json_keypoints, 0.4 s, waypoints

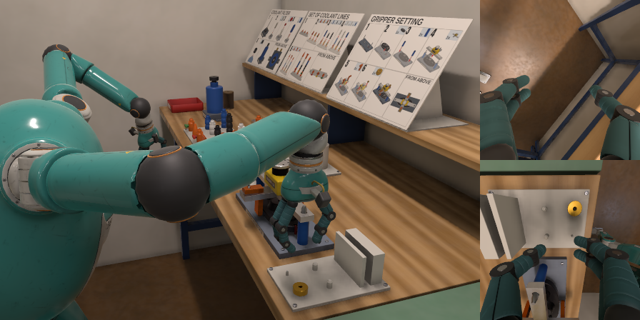R 504 -348 986, 0 0 -100, -100 -4 0, 43, tips 0 -30 145, 12 29 147, -12 29 146. L 325 533 856, 18 30 -94, 74 58 33, 94, tips 0 56 146, 12 -54 147, -12 -55 147. Base. Camera 178 -997 1417, 28 89 -35, 95 -30 -1
{"right": {"points": [503.9, -348.0, 1105.7, 535.8, -346.6, 985.8, 472.9, -349.4, 985.6], "thumb": [0.0, -30.5, 145.1], "index": [11.5, 29.5, 146.9], "middle": [-11.5, 29.5, 146.5]}, "left": {"points": [302.8, 497.0, 969.0, 366.8, 565.9, 875.2, 282.5, 499.4, 837.8], "thumb": [0.0, 56.3, 145.6], "index": [11.5, -54.4, 146.7], "middle": [-11.5, -54.7, 146.6]}, "base": [0.0, 0.0, 0.000]}

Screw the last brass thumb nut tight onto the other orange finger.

{"right": {"points": [474.2, -402.9, 1077.1, 502.5, -387.2, 957.4, 447.5, -417.6, 956.9], "thumb": [0.0, -30.6, 145.1], "index": [11.5, 29.3, 146.9], "middle": [-11.5, 30.4, 146.9]}, "left": {"points": [302.6, 496.9, 968.5, 366.8, 566.0, 874.8, 282.0, 499.2, 837.3], "thumb": [0.0, 56.6, 145.5], "index": [11.5, -54.2, 146.6], "middle": [-11.5, -55.4, 146.5]}, "base": [0.2, 0.0, 0.000]}
